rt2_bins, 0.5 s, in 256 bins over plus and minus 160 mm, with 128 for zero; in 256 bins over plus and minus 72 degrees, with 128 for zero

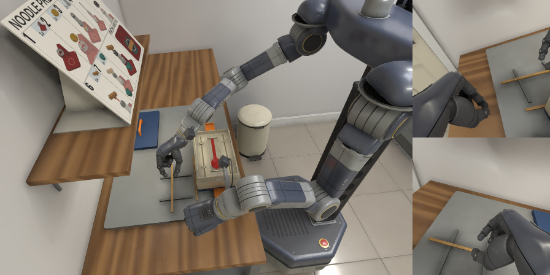R 609 101 870, 5 43 -90, 99 -11 0, 7, tips 16 31 124, 15 63 126, 7 43 74, -10 40 66, -21 39 60. L 531 268 874, 11 -31 -95, -98 -20 -4, 0, tips 16 -38 124, 18 -50 125, 6 -44 68, -10 -42 61, -21 -40 55. Base. Camera 502 597 1534, -3 -70 -72, -99 10 -5

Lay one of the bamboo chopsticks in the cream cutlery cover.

0 128 141 118 128 128 128 235 128 128 128 128 128 128 128 128 128 128 128 128 128 128 128 127 121 146 142 129 133 254 128 127 127 128 128 127 128 128 127 128 128 127 128 128 127 128 128 128
